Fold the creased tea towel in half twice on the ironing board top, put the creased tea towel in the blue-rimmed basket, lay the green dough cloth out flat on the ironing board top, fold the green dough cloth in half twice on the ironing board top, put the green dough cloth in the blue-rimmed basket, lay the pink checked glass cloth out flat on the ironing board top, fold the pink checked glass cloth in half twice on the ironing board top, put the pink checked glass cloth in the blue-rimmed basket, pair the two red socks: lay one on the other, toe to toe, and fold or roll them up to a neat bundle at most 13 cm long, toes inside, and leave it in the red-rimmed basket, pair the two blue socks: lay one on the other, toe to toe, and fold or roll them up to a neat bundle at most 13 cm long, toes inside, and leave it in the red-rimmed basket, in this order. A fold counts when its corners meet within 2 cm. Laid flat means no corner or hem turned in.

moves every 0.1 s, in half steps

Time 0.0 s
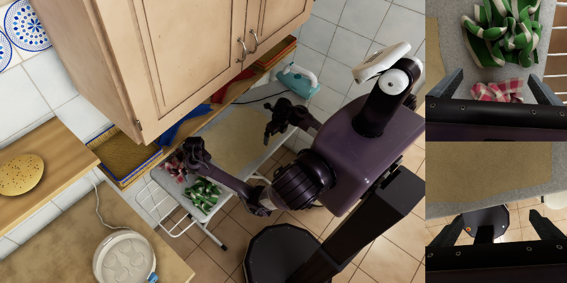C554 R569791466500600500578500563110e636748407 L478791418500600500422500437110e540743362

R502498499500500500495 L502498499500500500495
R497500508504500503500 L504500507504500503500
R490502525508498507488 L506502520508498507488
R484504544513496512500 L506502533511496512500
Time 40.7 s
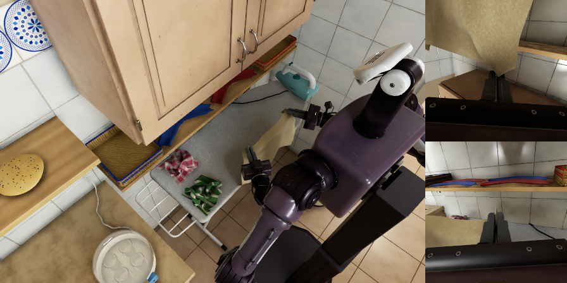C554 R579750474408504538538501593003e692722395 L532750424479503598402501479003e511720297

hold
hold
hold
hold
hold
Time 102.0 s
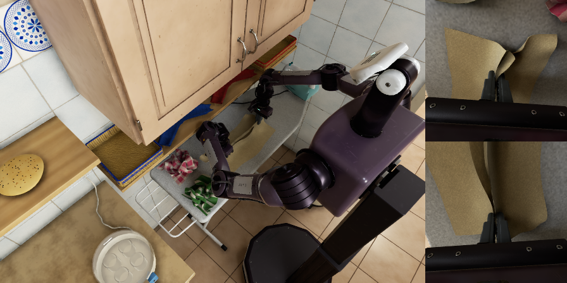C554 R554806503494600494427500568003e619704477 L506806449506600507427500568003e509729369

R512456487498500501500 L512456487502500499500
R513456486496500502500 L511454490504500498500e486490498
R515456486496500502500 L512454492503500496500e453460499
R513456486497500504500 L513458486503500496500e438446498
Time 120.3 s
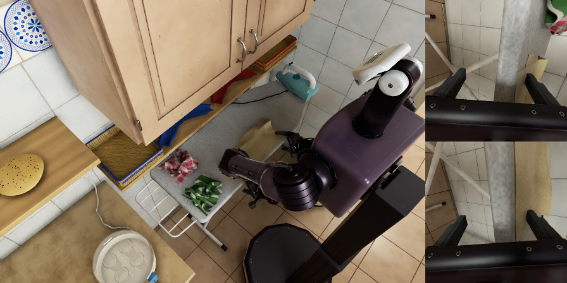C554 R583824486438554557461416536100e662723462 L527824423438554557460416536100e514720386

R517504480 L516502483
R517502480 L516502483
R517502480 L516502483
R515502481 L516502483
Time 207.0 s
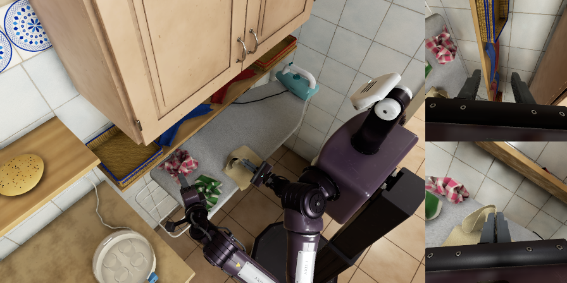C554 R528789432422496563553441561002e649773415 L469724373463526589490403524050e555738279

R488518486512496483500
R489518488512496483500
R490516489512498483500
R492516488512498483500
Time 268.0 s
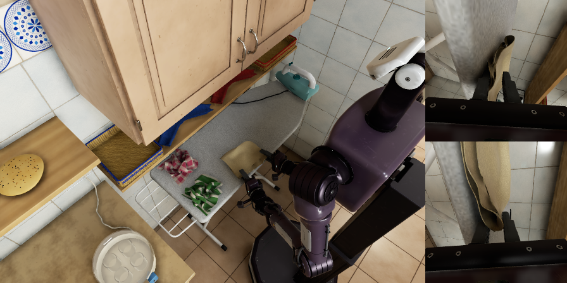C554 R554808457432525569481403517020e660746416 L529809429461524589481403518020e574741313

hold
hold
hold
hold
R514498488501500502500 L511498486504500503500
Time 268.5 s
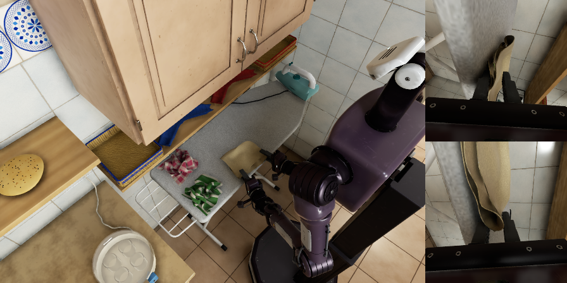C554 R554808457432525569482403517020e660746416 L529808429461523589482403517020e574741313

R526496476504500503500 L521498471505500504500
R532496470505500504500 L527498466505500504500
R532498470505500504500 L527496466505500504500
R531498473505500504500 L526496467503500505500
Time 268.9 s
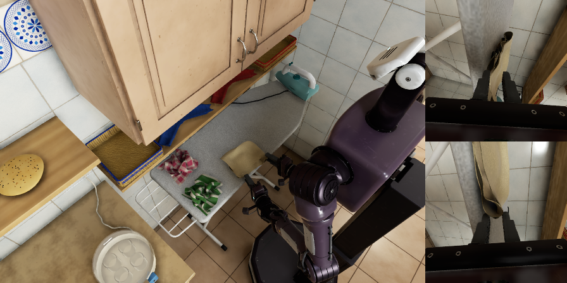C554 R561808450432521570484402514020e664745413 L534808421460519590485402514020e577738309

R529498474503500505504 L524496468503500505504
R529498474505500504500 L524498468505500504500
R528498475505500504500 L520498469
R517498485 L512498480503500501500
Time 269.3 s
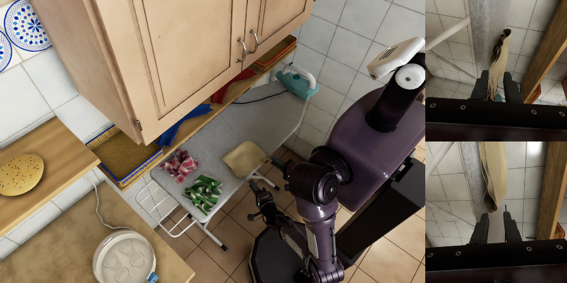C554 R567807445431517570488401512024e667744410 L539808415460516590487402512024e579735304

hold
hold
L501500502
hold
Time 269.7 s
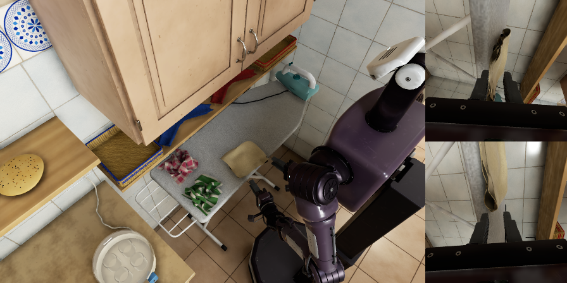C554 R567807445431517570488401512024e667744409 L539808415460516590487401512024e579735304

hold
hold
R495506498505498504514
R487512497506494508525
R486510498506492508500
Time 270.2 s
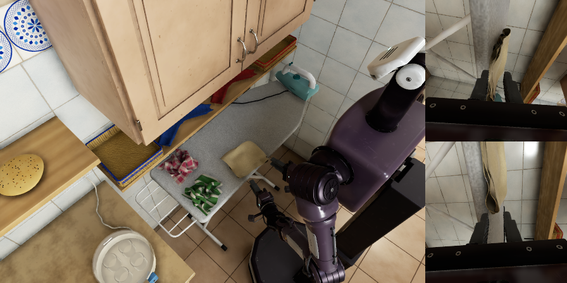C554 R565809445429513569491401509024e664745409 L539808415460516590488401512024e579735304

R485506501506494508500
R484504504
R485502505501500502516
R483500511500500500500
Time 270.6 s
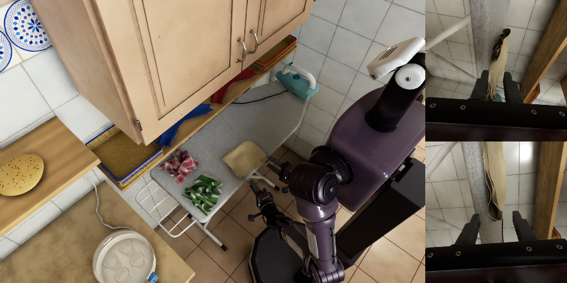C554 R562810445427508568494400506054e659746408 L539808415460516590487401512024e579735304

R484500513
R492500506
R498500501500500500488
R500494500
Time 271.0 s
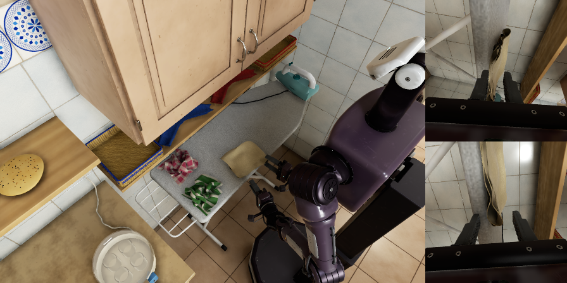C554 R559810447427508568494400506054e657746409 L539808415460516590487401512024e579735304

R502488499500500500474
R504486498
R503486501
hold
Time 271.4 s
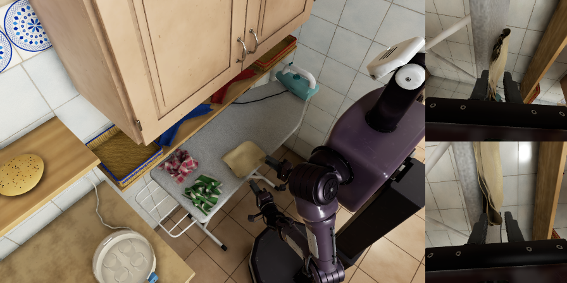C554 R559807447427508568494400506028e660746410 L539808415460516590487401512024e579735304

R500498500500500500496
R496498502
R492498506500500500490
R495502507500500500490
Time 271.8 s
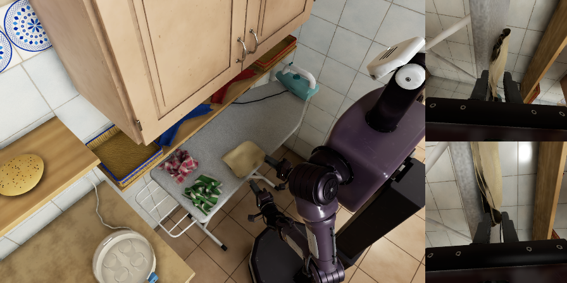C554 R558807448427509568494400506014e659746411 L539808415460516590487401512024e579735304

R499506503500500500493
R500506500500500500493
R500504500500500500493
R502502499
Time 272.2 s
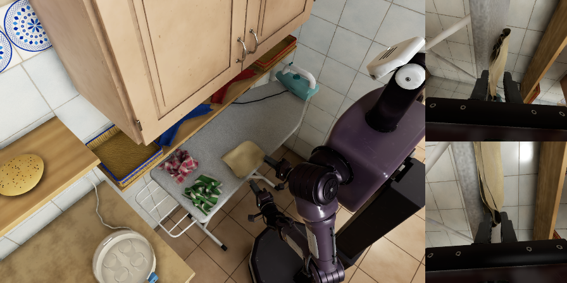C554 R558808449427509568494400506014e658746411 L539808415460516590487401512024e579735304

hold
R502500499500500500495
hold
hold
hold
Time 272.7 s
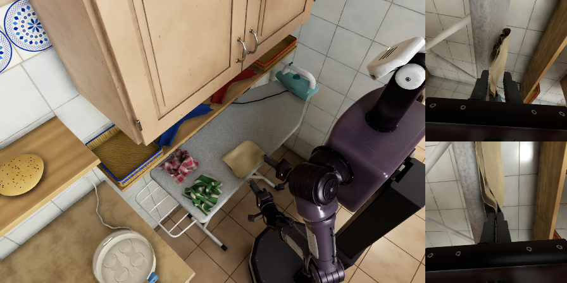C554 R558809448427509568494400506003e658746410 L539808415460516590487401512024e579735304

R506500499501498502500 L504500498501498502500
R511500499 L506502499502496504508
R518502500500496500500 L511504499502494504500
R520500499498496501500 L513504498502492504513
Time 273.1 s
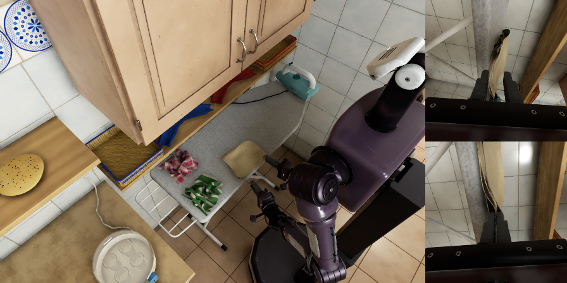C554 R560809448425508566494400506003e660746411 L540809414456514589489401510024e581736306

R521500498498496501500 L513506498502490504500
R521502498500496500500 L513504500502492504518
R521504501500496500500 L512504501503492505500
R521502501500496500500 L512506501503490505505
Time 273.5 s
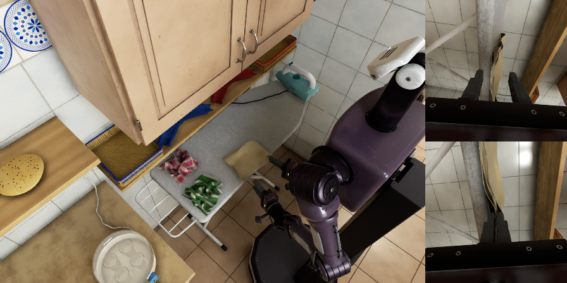C554 R565810448423509564494400506003e664745413 L543810415450511586492401508047e585736309

R520502499500496500500 L512504501502492504500
R521502501501496502500 L514504502501494502504
R521502501501496502500 L515504503501494502500
R521502501500494500500 L514504502501494502504
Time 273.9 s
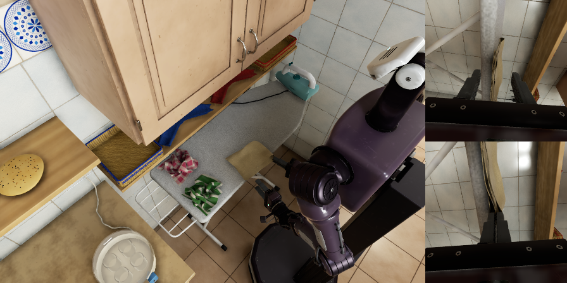C554 R569810449421508561494400506003e668744415 L546811415445509583493400506055e589737313

R520502499500494500500 L515504503502494504500
R520504499501496502500 L515506503502494504507
R518504500501496502500 L513504504501494502500
R518502500501496502500 L513504504501494502500
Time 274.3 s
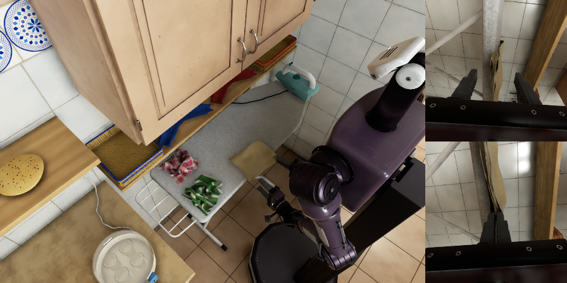C554 R573811449419507558495400505003e671743416 L549812416441507581495400505062e592737318

R516502501 L513504504
R512502501500498500500 L509502504500496500500
R506500499500498500500 L505500502500498500500
hold
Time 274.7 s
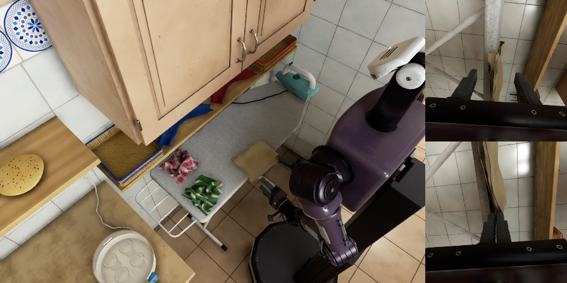C554 R576811449418507557495400505003e672743417 L551813417440507580495400505062e593737320

hold
hold
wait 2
R497500499
hold
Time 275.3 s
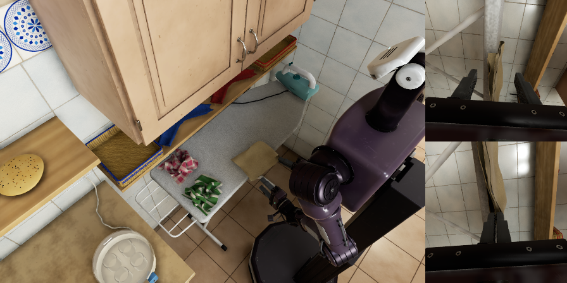C554 R575811449418507557495400505003e672743417 L551813417440507580495400505062e593737320

hold
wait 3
L499500498
Le486508498
Le474512498
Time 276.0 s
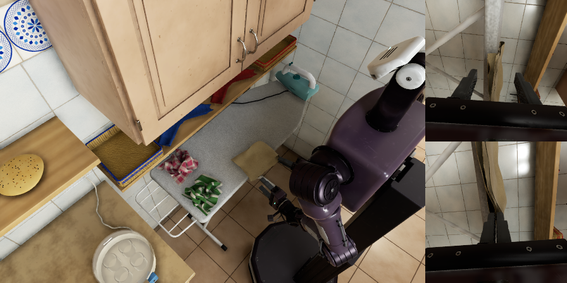C554 R575811449418507557495400505003e672743417 L551813417440507580495400505062e592738320

Le471512501
Le472512503
Le471514506
Le471514508
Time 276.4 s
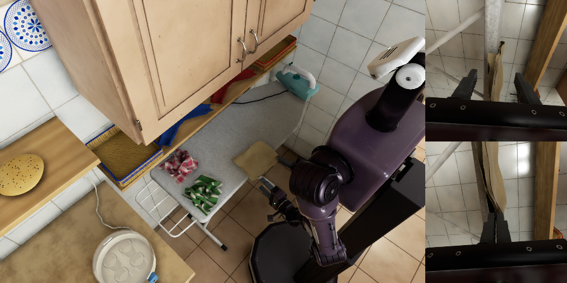C554 R575811449418507557495400505003e672743417 L551813417440507580495400505062e585741320

Le472514512
L505502511501498502500e490512525
L514506524501494502500
L515508533501494502500
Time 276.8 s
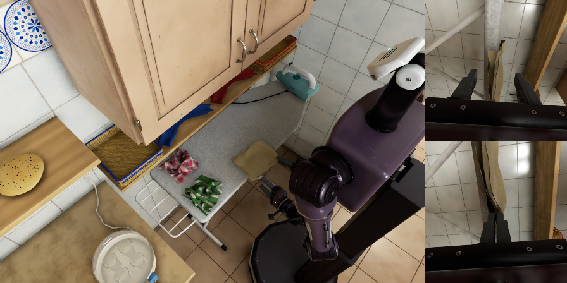C554 R575811449418507557495400505003e672743417 L552813420438506579496400504062e583743326

L512508537501494502500
L506506524
hold
hold
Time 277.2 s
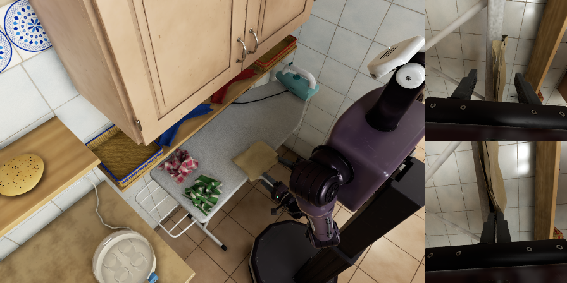C554 R575812449418507557495400505003e672743417 L554815425436505577497400504062e586743334

L500498496
hold
hold
L497496495500500500495
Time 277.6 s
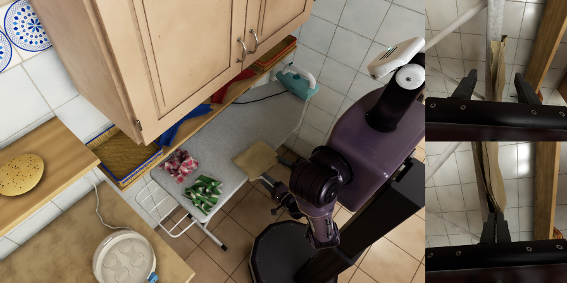C554 R575811449418507557495400505003e672743417 L554815425436505577497400504062e586743334

L493492490500500500489
L489492488
L488490486502500499483
L488490486
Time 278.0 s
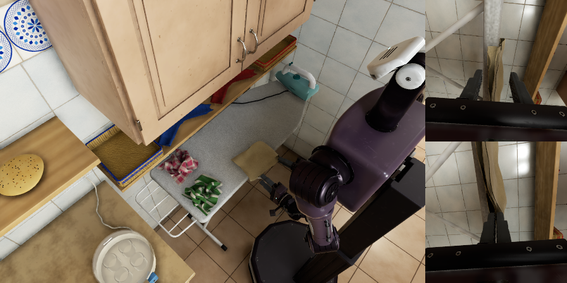C554 R575811449418507557495400505003e672743417 L552813423436505577496400504045e585743329

L488490486500500500495
L489488488
L488488486500500500494
L488490486
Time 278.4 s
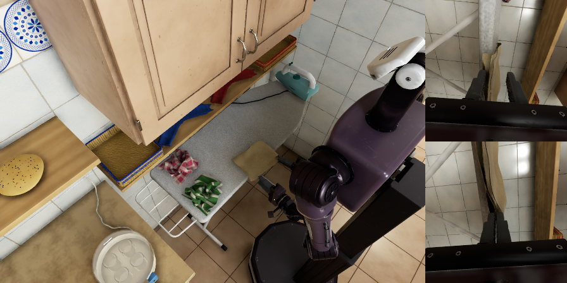C554 R575811449418507557495400505003e672743417 L549811420436506577496400504034e582743324

L489490488500500500496
L489490488
L492492488
L495496494
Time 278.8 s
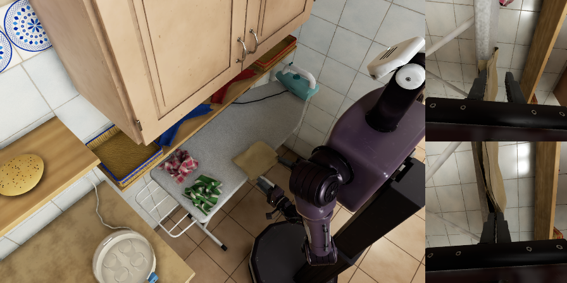C554 R575811449418507557495400505003e672743417 L547809418436506577496400504030e581742320

hold
L500498500
hold
L502500499500500500510
L509508504500504500500
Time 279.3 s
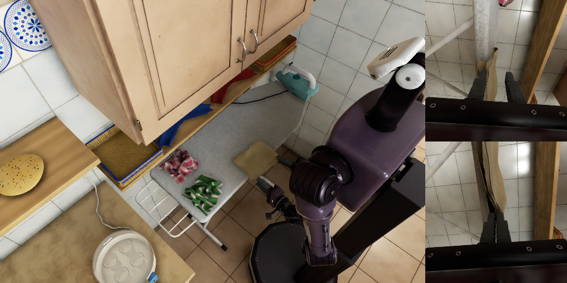C554 R575811449418507557495400505003e672743417 L547809418436506577496400504030e580742320

L515516512502510499523
L518520518502514499500
L520520521502514499527
L515514521502512499500
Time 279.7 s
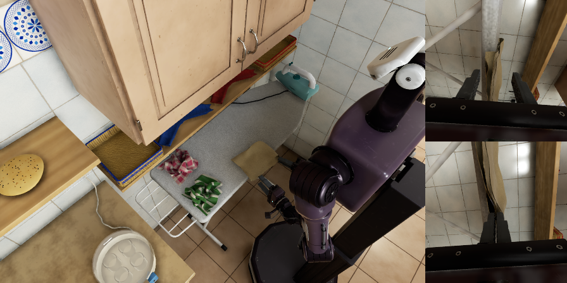C554 R575811449418507557495400505003e672743417 L550813421444505582496400503058e579743324

L514510522500510500500
L505506527500506500500
L496504531
L490502532
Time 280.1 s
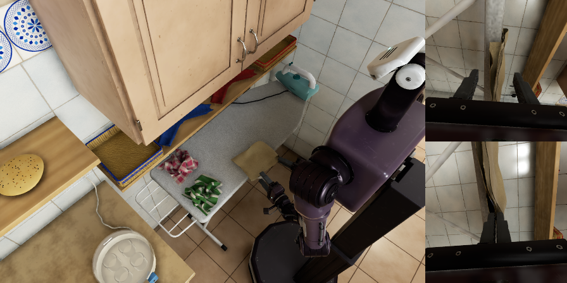C554 R575811449418507557495400505003e672743417 L551814428448505585496400503058e578745328

L488500529
L486500525
L488500520
L492498511
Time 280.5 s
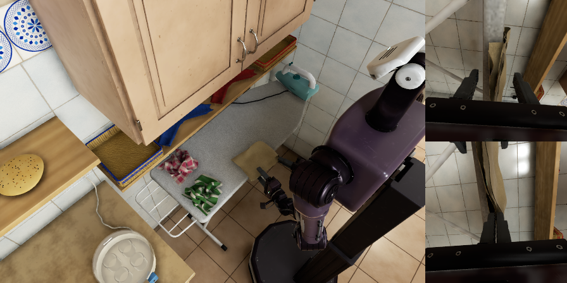C554 R575812449418507557495400505003e672743417 L548815434448505585496400503058e576746333

hold
hold
hold
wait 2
L500500496
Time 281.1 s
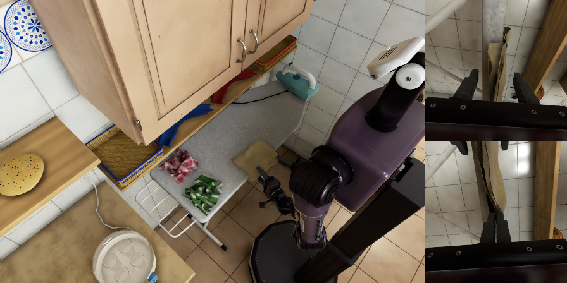C554 R575811449418507557495400505003e672743417 L548815434448505585496400503058e576746333

hold
hold
hold
L496494493500500500495
L492490488500500500489
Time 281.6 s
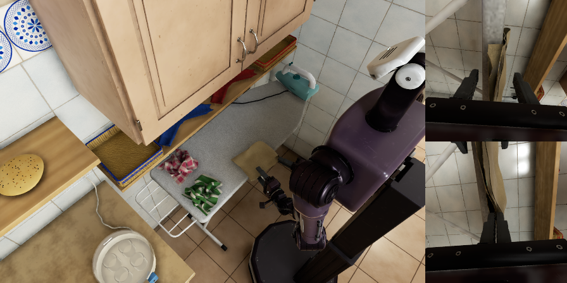C554 R575811449418507557495400505003e672743417 L548814434448505585496400503058e576746332

L491490487
L490490485500500500484
L487488484
L487488484501500502494
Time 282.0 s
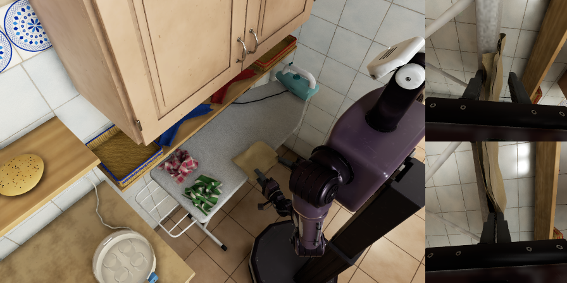C554 R575811449418507557495400505003e672743417 L545812431448505585496400504041e574745327

L488490486
L488490486500500500495
L489490488
L491490487
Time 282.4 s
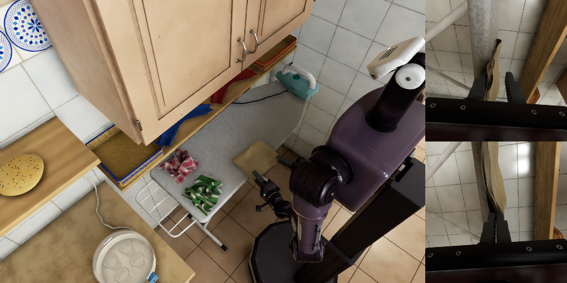C554 R575811449418507557495400505003e672743417 L542810428448505585496400504030e571745322

L495494491
L498498496
hold
hold
hold
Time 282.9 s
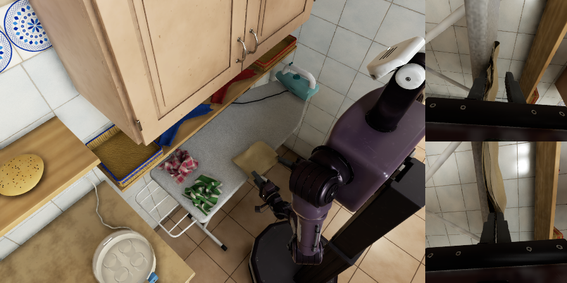C554 R575811449418507557495400505003e672743417 L542809427448505585496400504030e571744321

L501502497500500500490
L501506497500500500480
L502508499
L500506500502500499472
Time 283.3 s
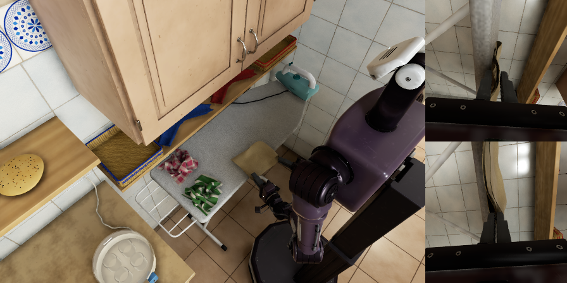C554 R575811449418507557495400505003e672743417 L542811427448505585496400504006e571745322

L500506500
L501506497
hold
L499500498
L500500500
hold
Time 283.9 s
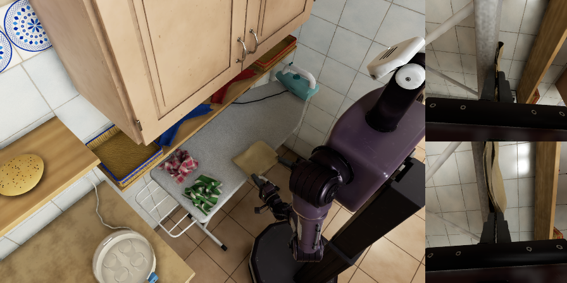C554 R575811449418507557495400505003e672743417 L542812427448505585496400503004e572745324

hold
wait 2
R503500496501502502513
R503500496503504501533
R503502496503504501500
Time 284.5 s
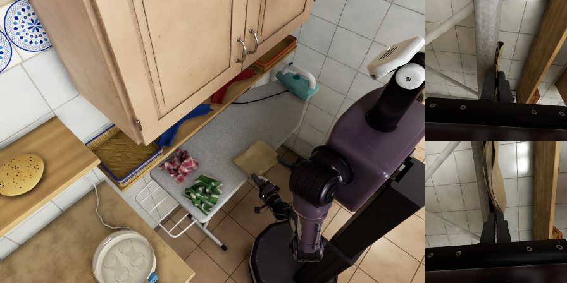C554 R575812449419506558496400504003e671743416 L542812427448505585496400503004e572745324

R504504498501504502540
R502508499500502500540
R500510500500502500536
R494508505
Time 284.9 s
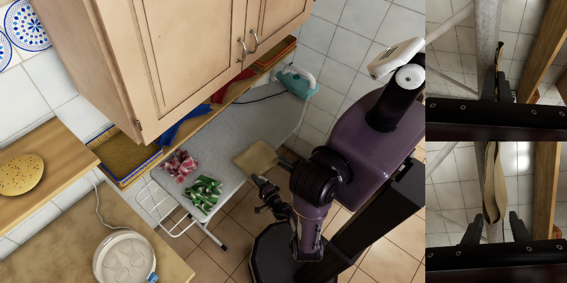C554 R576813449420505560497400504051e669744414 L542812427448505585496400503004e572745324

R485504510
R479500515
R477498516
R480496513
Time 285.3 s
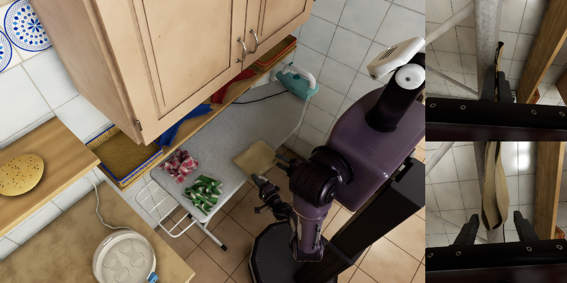C554 R571814452420505560497400504058e665745415 L542812427448505585496400503004e572745324

R483494511
R491494505
hold
hold
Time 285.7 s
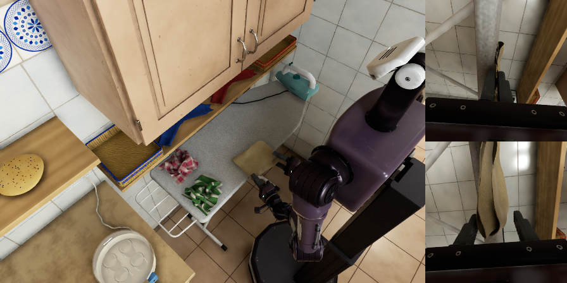C554 R569813454420505560497400504058e665745416 L542812427448505585496400503004e572745324

hold
hold
R502500499
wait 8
R501498497500498500488
hold
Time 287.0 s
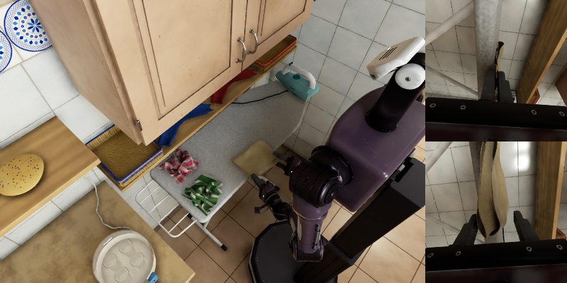C554 R569813454420505559497400504058e665745416 L542812427448505585496400503004e572745324

R502498499
hold
hold
R500498500500502500488
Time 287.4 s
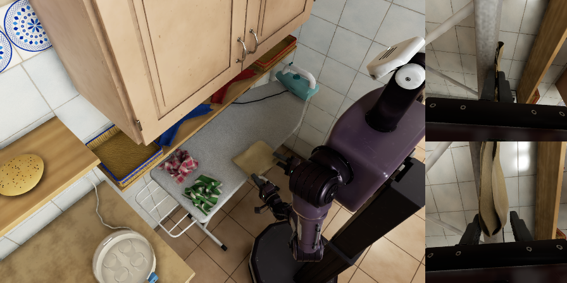C554 R569813454420505559497400504039e665745416 L542812427448505585496400503004e572745324

hold
R501498497
hold
R502498499502500499488
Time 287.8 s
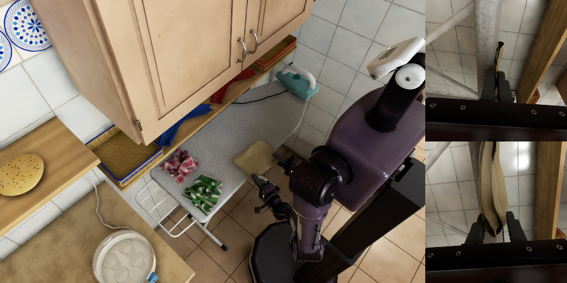C554 R569813454420505560496400504027e665745416 L542812427448505585496400503004e572745324

hold
hold
R501498497
R501496497500500500490
R501498497500500500490
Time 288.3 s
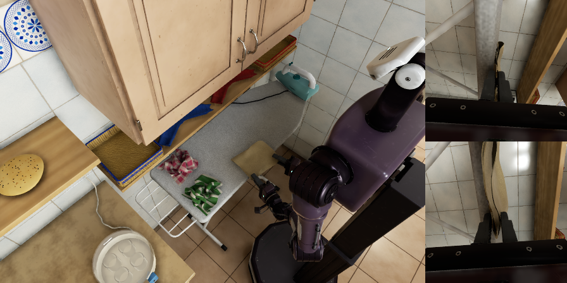C554 R569812454420505560496400503012e666745416 L542812427448505585496400503004e572745324

R502498499501500502497
hold
hold
R499498498500500500492
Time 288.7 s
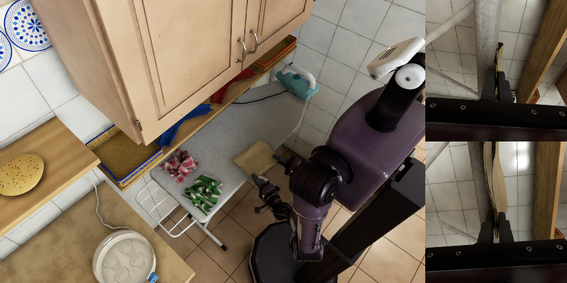C554 R569812454420504560497400503008e665745416 L542812427448505585496400503004e572745324

hold
hold
R502498499
R502496499
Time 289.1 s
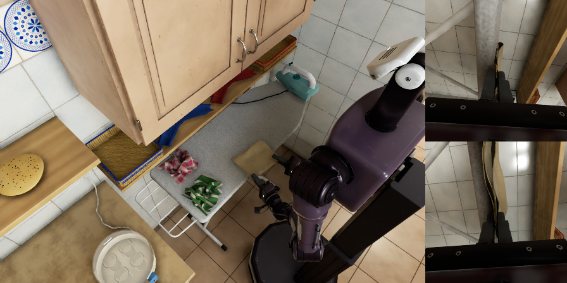C554 R569812454420504560497400503005e665745416 L542812427448505585496400503004e572745324

hold
hold
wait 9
R499496498 L499498498
R495486503496500497500 L496486502497500499500
